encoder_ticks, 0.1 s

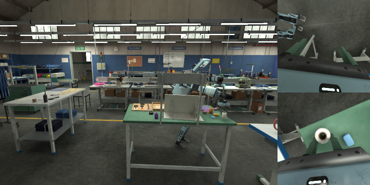R joints 111 55 -101 57 76 -71 -107, 603 -598 78, 15 -32 -94, -91 -40 -1, 42. L joints 114 51 -83 113 93 -96 -13, 459 234 178, 0 0 -100, 97 25 0, 110. Torso joints 432. Base. Camera 667 -2341 627, -56 80 -21, 82 58 1
3313,2676,903,2695,2911,1242,828,42,3340,2626,1106,3332,3101,953,1895,110,432,0,0,2048

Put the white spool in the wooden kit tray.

3376,2694,907,2735,2910,1176,829,38,3341,2626,1106,3332,3102,953,1896,110,432,0,0,2048
